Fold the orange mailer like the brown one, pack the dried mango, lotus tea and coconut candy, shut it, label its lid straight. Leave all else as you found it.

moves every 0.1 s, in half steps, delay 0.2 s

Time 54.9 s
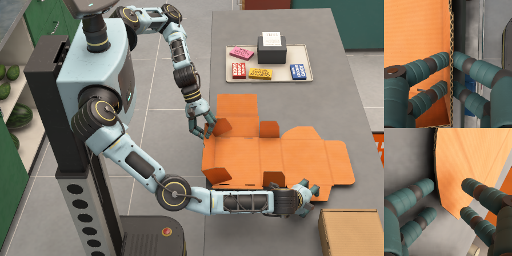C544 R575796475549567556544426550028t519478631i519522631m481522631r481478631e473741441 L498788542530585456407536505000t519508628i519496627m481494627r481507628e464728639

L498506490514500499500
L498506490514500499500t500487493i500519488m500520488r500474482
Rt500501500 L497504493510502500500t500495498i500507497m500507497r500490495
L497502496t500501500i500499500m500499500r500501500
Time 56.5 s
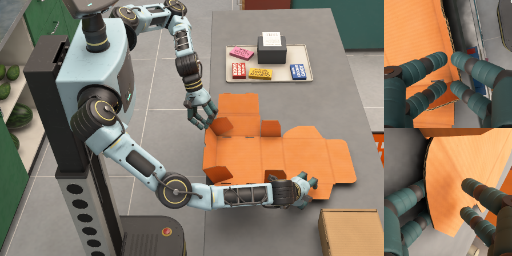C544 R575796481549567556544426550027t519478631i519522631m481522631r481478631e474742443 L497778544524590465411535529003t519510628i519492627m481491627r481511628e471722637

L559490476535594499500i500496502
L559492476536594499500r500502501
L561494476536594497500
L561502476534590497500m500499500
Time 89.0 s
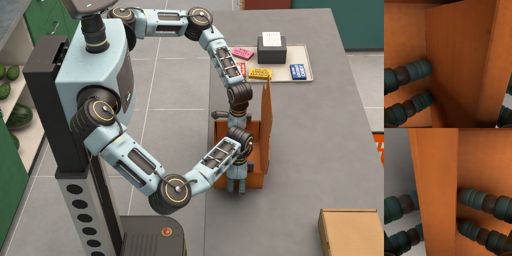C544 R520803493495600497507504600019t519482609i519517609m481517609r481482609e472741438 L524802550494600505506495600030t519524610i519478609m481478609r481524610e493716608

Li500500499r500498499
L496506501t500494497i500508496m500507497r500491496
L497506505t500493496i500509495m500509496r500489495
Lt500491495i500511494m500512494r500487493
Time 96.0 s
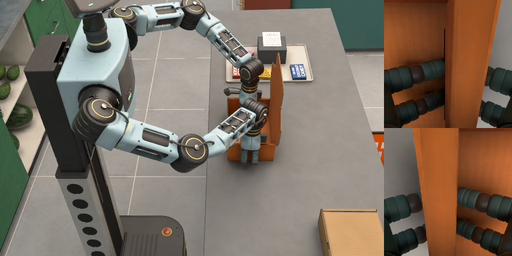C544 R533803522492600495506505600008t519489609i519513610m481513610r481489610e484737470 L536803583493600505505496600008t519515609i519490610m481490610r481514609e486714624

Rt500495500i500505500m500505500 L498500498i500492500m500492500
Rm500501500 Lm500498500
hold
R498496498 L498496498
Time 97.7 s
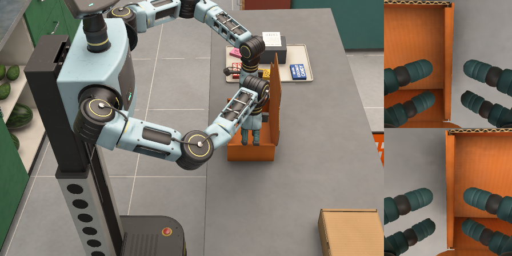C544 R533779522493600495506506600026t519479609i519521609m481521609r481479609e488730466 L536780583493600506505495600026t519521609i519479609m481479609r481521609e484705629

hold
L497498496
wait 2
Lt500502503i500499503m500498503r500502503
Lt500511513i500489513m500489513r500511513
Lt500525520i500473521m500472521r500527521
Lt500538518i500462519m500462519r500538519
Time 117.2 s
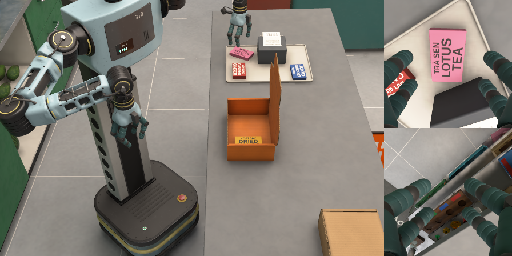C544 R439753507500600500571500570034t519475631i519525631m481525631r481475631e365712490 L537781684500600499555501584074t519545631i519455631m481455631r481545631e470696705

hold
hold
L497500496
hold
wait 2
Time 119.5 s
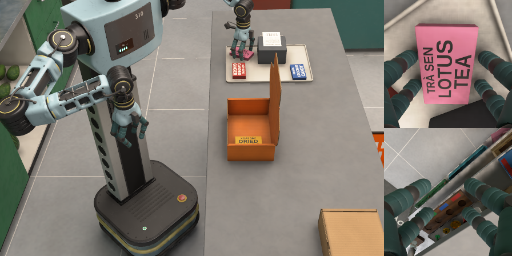C544 R439753507500600500571500570034t519475631i519525631m481525631r481475631e365711490 L541798682500600500556500583061t519538631i519461631m481461631r481539631e484698704

Lt500495500i500505500m500505500r500495500
Lt500499500i500501500m500505500r500495500
Lt500498500i500503500m500503500r500497500
Lt500495499i500509499m500508499r500492499
Lt500491499i500514498m500514498r500487498
L498494500t500491498i500515497m500515497r500486497
L498472500
L498446500e470488504
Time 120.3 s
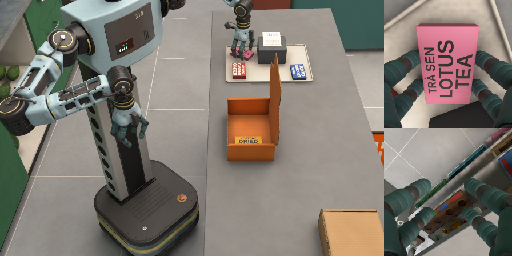C544 R439753507500600500571500570034t519475631i519525631m481525631r481475631e365711490 L541798682500600500556500583051t519533631i519466631m481466631r481534631e484698704

L498426500i500513498m500513498
L498422500
L498442500
hold
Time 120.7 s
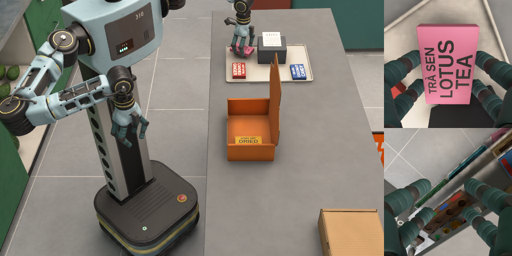C544 R439753507500600500571500570034t519475631i519525631m481525631r481475631e365712490 L541792682500600500555500583050t519533630i519467631m481467631r481533631e480696705

L498490500
hold
hold
hold
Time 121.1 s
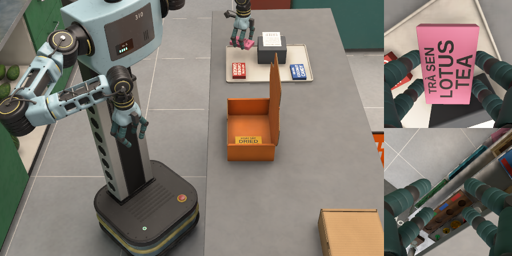C544 R439753507500600500571500570034t519475631i519525631m481525631r481475631e365712490 L541784682500600500556500583050t519533630i519466631m481467631r481533631e477694705

L496456480500498500500
L496420456500494500500e484486499
L492420414500486500500e496488501
L487448380500480500500e526500499
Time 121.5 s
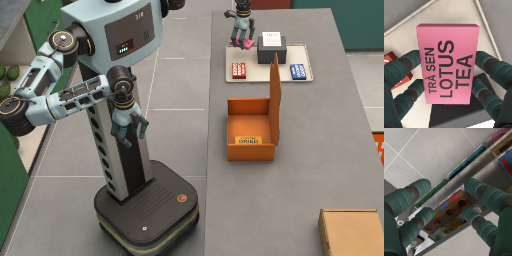C544 R439753507500600500571500570034t519475631i519525631m481525631r481475631e365712490 L541784682500600500556500583050t519533630i519466631m481467631r481533631e477694705

L486478352500476500500e564510494
L486490344498474500500
L485496340498474500500
L483496340498474500500
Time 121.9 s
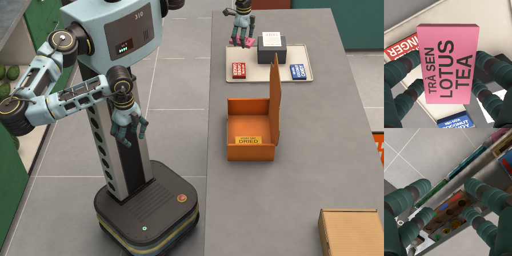C544 R439753507500600500571500570034t519475631i519525631m481525631r481475631e365712490 L539773664500600500547500588050t519533630i519466631m481467631r481533631e480693704

L481496339498474500500
L481496339498474500500
L483496338498474500500
L485496338498476500500
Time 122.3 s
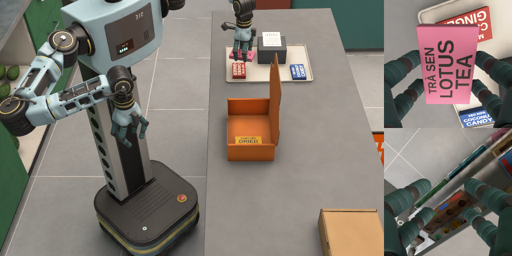C544 R439753507500600500571500570034t519475631i519525631m481525631r481475631e365712490 L537772638500600501534500594050t519533630i519466631m481467631r481533631e498696700

L489496339498478500500
L491498339498480500500
L497500338498482498500e602524354
L501502339498486498500
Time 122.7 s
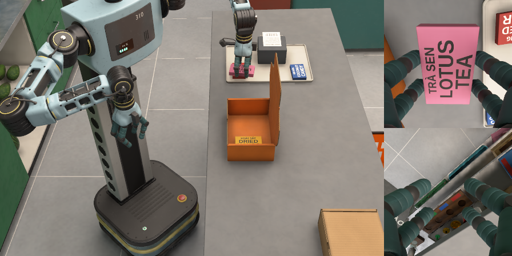C544 R439753507500600500571500570034t519475631i519525631m481525631r481475631e365712490 L535772612500600501520499598050t519533630i519466631m481467631r481533631e521701685

L507504338498488498500
L508510342498488498500
L507536358498490498500
L504570383498492498500
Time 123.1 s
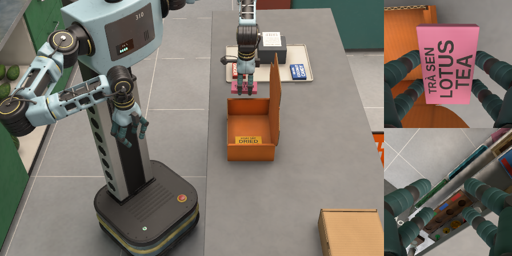C544 R439753507500600500571500570034t519475631i519525631m481525631r481475631e365712490 L536772585499600501511499599050t519533630i519466631m481467631r481533631e536705660

L502610424
L501632461e494548438
L500616490
L500582502498500498500
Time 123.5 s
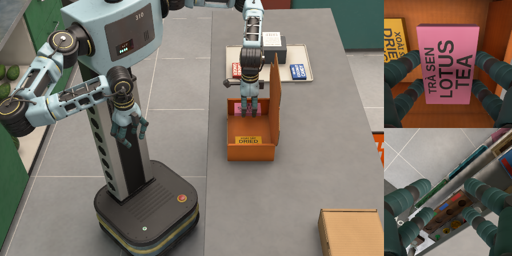C544 R439753506500600500571500570034t519475631i519525631m481525631r481475631e365712490 L537782564499600501506499600050t519533630i519466631m481467631r481533631e540710638

L501544504
hold
hold
hold
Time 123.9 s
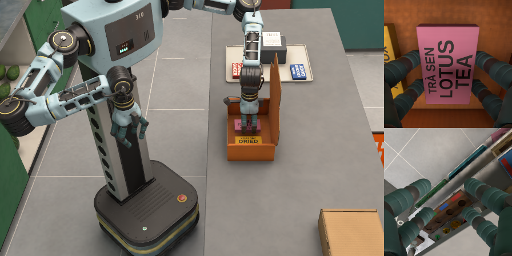C544 R439753507500600500571500570034t519475631i519525631m481525631r481475631e365711490 L537798562500600500506500600050t519533630i519466631m481467631r481533631e539716634

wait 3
L498498502
hold
hold
Lt500496500i500507499m500507499r500494499
Lt500499500i500499500m500499500r500499500
Lt500502500i500498500m500498500r500502500
Lt500504500i500496500m500496500r500504500
Lt500508500i500493500m500493500r500508500
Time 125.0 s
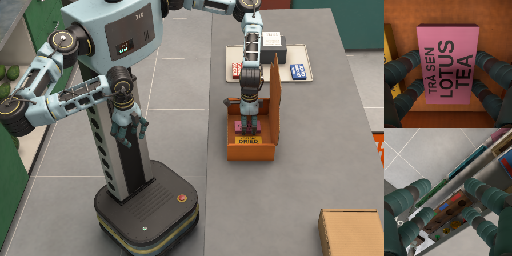C544 R439753507500600500571500570034t519475631i519525631m481525631r481475631e365711490 L537799562500600500506500600053t519534631i519465631m481465631r481534631e539716634

Lt500508500m500493500
Lt500505500i500496500m500495500
L498500502m500498500
L498476502
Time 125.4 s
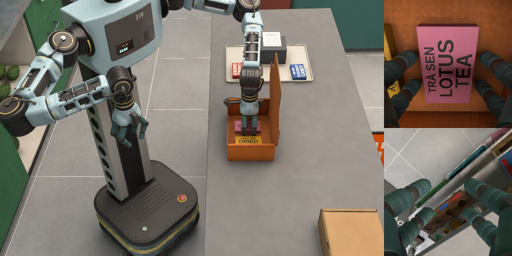C544 R439753507500600500571500570034t519475631i519525631m481525631r481475631e365711490 L537798562500600500506500600067t519542631i519459631m481459631r481541631e539716634

L498434502
L499390506
L497364517500502500500
L497374547500510500500t500503500i500497500m500497500r500503500
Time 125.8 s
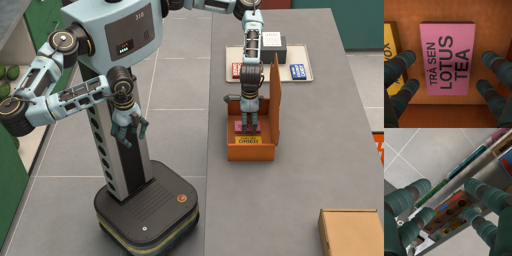C544 R439753507500600500571500570034t519475631i519525631m481525631r481475631e365711490 L537793562500600500506500600068t519542631i519458631m481458631r481542631e539715635

L493410591500520500500
L490448630502528502500i500497500
L489476653502532502500
L492488660502534502500
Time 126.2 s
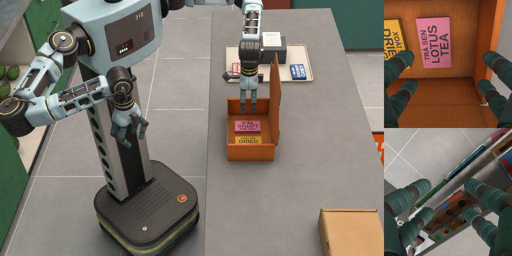C544 R439753506500600500571500570034t519475631i519525631m481525631r481475631e365711490 L536774571501600499512501599072t519545631i519456631m481456631r481544631e540707645

L500494661502540502500
L527496650502548500500
L564498632502560500500
L599502613502568500500
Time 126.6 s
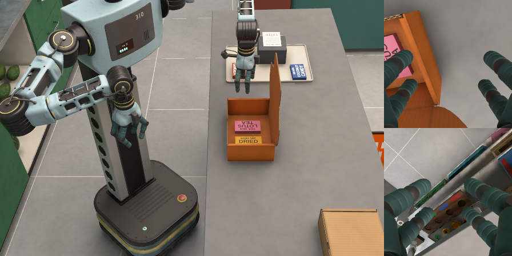C544 R439753507500600500571500570034t519475631i519525631m481525631r481475631e365711490 L536772597500600499532501595074t519545631i519455631m481455631r481545631e532704670

L623502599502574500500
L632504593502576500500
L635504590502578500500
L635504590502578498500
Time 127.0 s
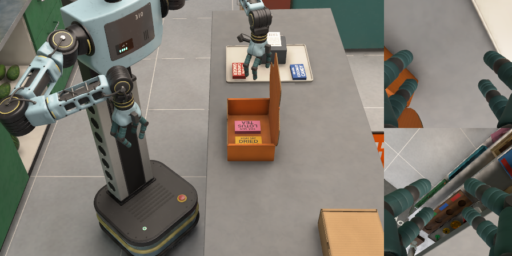C544 R439753507500600500571500570034t519475631i519525631m481525631r481475631e365712490 L552772615500600499565501576074t519545631i519455631m481455631r481545631e522701683

L635502590502578498500
L635502590501576496500
L635502590502576498500
L621520589500570498500
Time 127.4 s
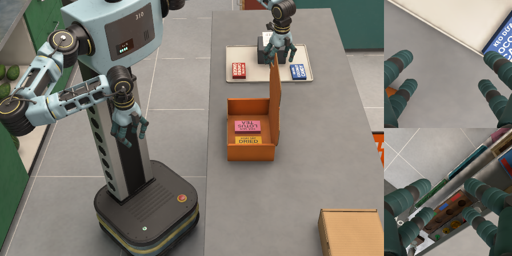C544 R439753507500600500571500570034t519475631i519525631m481525631r481475631e365712490 L575773629499600499591501540074t519545631i519455631m481455631r481545631e522701683

L597548589501556496500
L563558575501538496500
L532542551
hold
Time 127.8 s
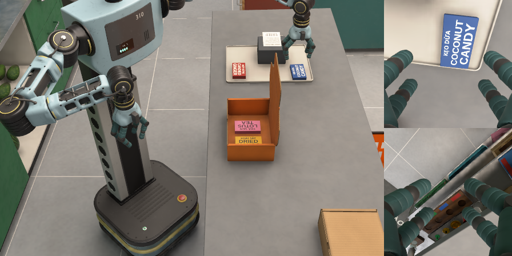C544 R439753507500600500571500570034t519475631i519525631m481525631r481475631e365711490 L592776642498600499600502507074t519545631i519455631m481455631r481545631e527703677

L502504508
L498500502
hold
L498502498t500495500i500504500m500504500r500496500
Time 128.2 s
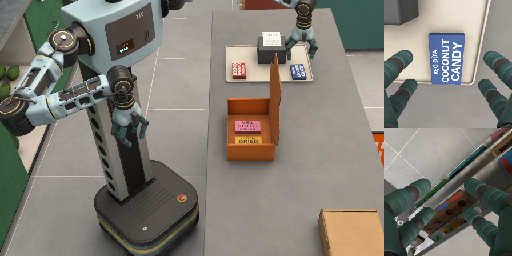C544 R439753507500600500571500570034t519475631i519525631m481525631r481475631e365711490 L597781648500600500600500499074t519545631i519455631m481455631r481545631e529704675

L497516486i500505500m500505500r500494500
L497534472i500504500m500504500r500496500
L495548464t500496500i500505500m500505500r500495500
L496556466t500500501i500501500m500501500r500500501
L496562478t500501500r500501500
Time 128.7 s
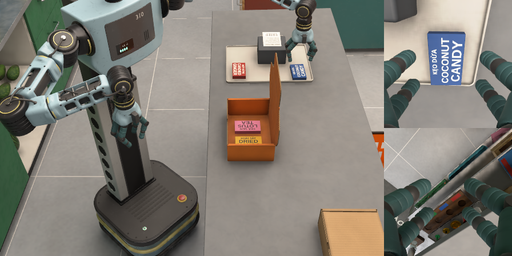C544 R439753507500600500571500570034t519475631i519525631m481525631r481475631e365712490 L597784647500600500600500499066t519541631i519459631m481459631r481541631e529705674

L496562491i500499500m500499500
L498546498
hold
hold
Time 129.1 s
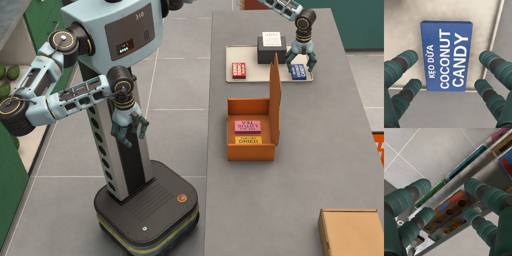C544 R439753507500600500571500570034t519475631i519525631m481525631r481475631e365711490 L597792642500600500600500499064t519540631i519460631m481460631r481540631e532709669

Lt500499500i500501500
Lt500495500i500506500m500506500r500494500
Lt500497500i500502500m500502500r500497500
L498500500t500496500i500505500m500506500r500494500
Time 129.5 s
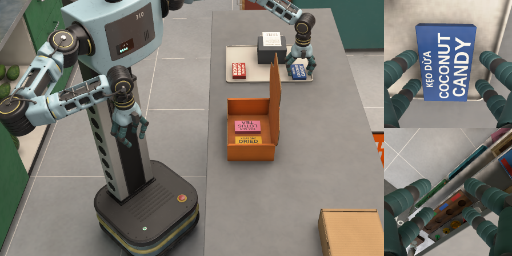C544 R439753507500600500571500570034t519475631i519525631m481525631r481475631e365711490 L597797642500600500600500499064t519540631i519460631m481460631r481541631e532710668

Lt500501500i500499500m500499500r500501500
L496504501t500501500r500501500
L496506501
L496506501t500495500i500505500m500505500r500495500
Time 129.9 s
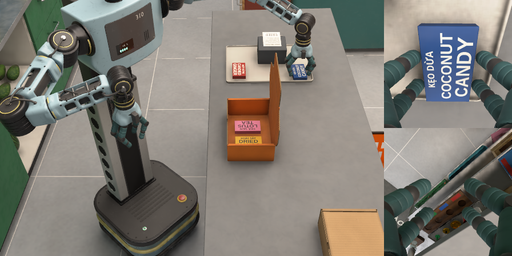C544 R439753507500600500571500570034t519475631i519525631m481525631r481475631e365711490 L597797642500600500600500499058t519537631i519464631m481464631r481537631e532710668

Li500505500m500505500r500495500
L498500500t500495500i500505500r500495500
Lt500499500i500502500m500502500r500498500
Lt500496500i500507499m500507499r500493499
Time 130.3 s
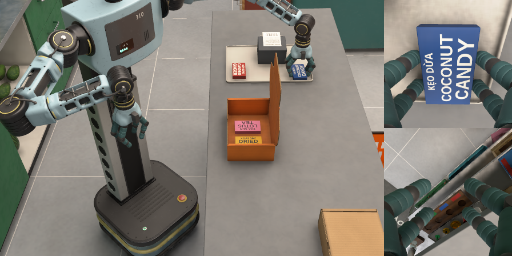C544 R439753507500600500571500570034t519475631i519525631m481525631r481475631e365711490 L597798642500600500600500499053t519534631i519465631m481465631r481535631e532710668

Lt500493499i500513498m500513498r500488498
Lt500491498i500515497m500515497r500486497
Lt500491499
L498484500r500487498
L498458500t500492499m500513498
L498434500
L496420499
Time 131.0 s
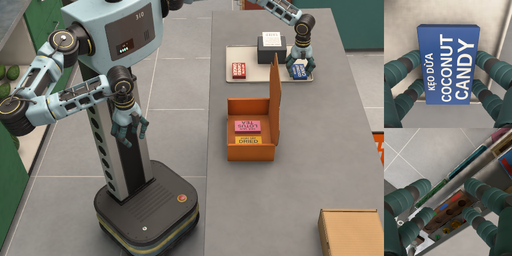C544 R439753507500600500571500570034t519475631i519525631m481525631r481475631e365712490 L597798642500600500600500499050t519533631i519467631m481467631r481533631e532710668

L496430501
L496454501
hold
hold
